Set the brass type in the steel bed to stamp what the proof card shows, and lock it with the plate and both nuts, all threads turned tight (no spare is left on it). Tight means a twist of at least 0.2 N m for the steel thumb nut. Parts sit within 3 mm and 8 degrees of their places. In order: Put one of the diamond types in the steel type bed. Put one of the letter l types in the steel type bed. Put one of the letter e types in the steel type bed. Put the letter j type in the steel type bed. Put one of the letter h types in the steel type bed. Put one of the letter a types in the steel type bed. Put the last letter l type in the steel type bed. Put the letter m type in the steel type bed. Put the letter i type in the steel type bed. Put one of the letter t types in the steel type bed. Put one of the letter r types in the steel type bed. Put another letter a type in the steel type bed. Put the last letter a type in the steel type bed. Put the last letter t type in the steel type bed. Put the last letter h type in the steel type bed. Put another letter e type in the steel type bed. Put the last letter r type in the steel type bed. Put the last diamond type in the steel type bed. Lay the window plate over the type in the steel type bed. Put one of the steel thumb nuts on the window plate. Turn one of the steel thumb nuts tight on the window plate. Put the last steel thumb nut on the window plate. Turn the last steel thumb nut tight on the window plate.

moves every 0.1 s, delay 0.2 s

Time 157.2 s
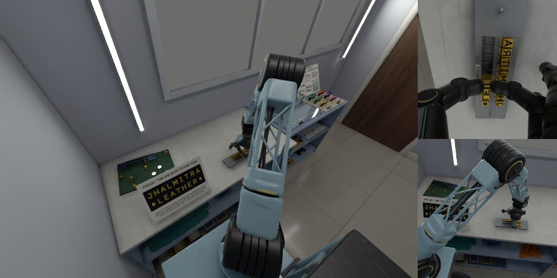C543 R553717443500600502446498584008t500483658i530595676m500514660r470594676e548552379

R500505499
R499505500
R500505500
R500504500
R500502500
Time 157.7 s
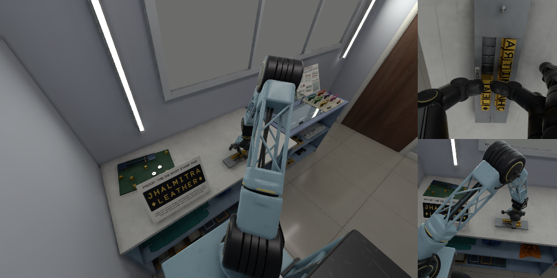C543 R553721443500600502446498584008t500483658i530595676m500514660r470594676e548555380

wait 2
Rt500503498m500496498
Rt500501499m500499499
Rt500499500m500501500
hold
Rt500498500m500501500
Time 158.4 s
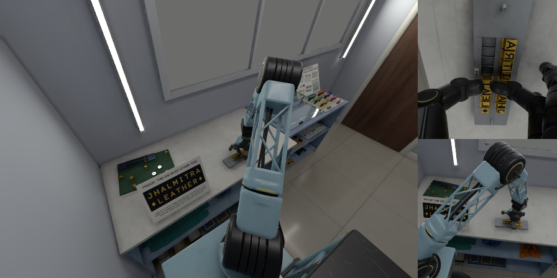C543 R553722443500600502446498584008t500483658i530595676m500515661r470594676e548555381

Rt500497500i500511494m500503500r500511494
Ri500519490r500520489
Ri500523486r500520489
Ri500516489r500515490
Rr500512491
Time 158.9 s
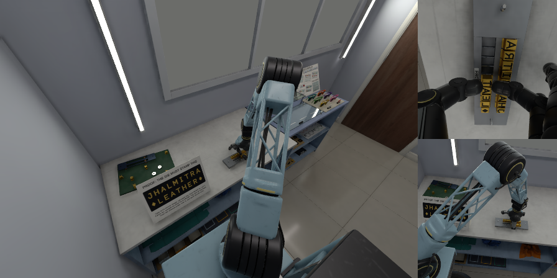C543 R553721443500600502446498584014t500480658i530609669m500517660r470608669e548555381

R500499500i500505496r500509493
R500494500
R498488500i500505496r500502498
R489487501500497500500i500505496
R476488502500494500500i500504496r500502498
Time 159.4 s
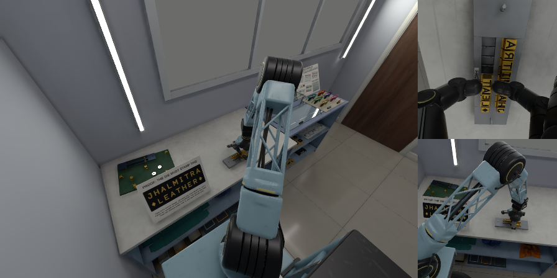C543 R553721443500600502446498584015t500480658i530619662m500518660r470624658e548554380

R457490503499490500500r500503497
R441492504499487500500i500504496
R432495504500484499500
R431498502500483499500
R432500498499482500500
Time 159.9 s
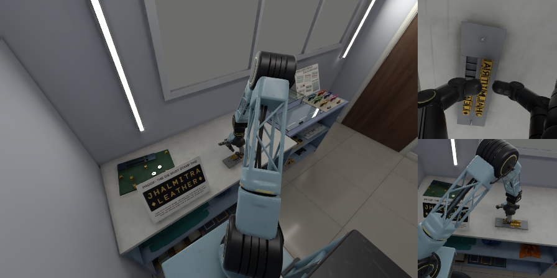C543 R533715445499600502433498574015t500480658i530621660m500518660r470622659e535550380

R432500496499482500500
R431500493500482500500
R431499491500482499500
R432500487499481499500
R433500485499480500500
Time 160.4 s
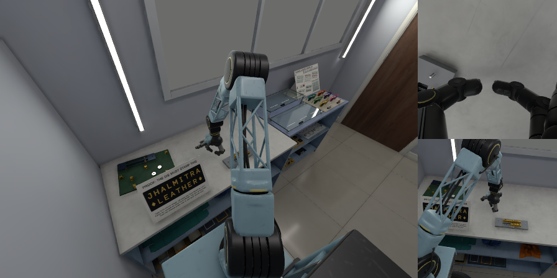C543 R496714443500600501412500548015t500480658i530622660m500518660r470622659e516551381

R434500481500480500500
R435499478500481500500e469502496
R435500474500480500500e469502495
R438500471500480499500e468502493
R440500467500479499500e467501491
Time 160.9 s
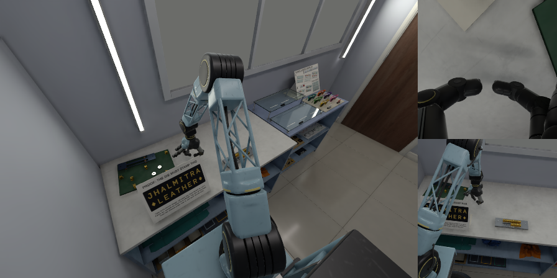C543 R464714436501600500401501516015t500480658i530622660m500518660r470622659e501552380

R442500463500479500500
R444500460500480500500
R448501459500481499500
R455504462500482499500
R466508468500486500500
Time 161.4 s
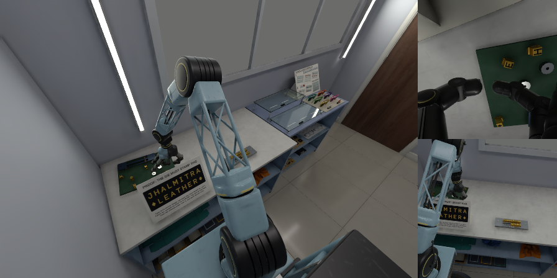C543 R432714418503600501402503478015t500480658i530622660m500518660r470622659e483552375

R480508480500492500500
R490506489500496500500
hold
R500502499
hold
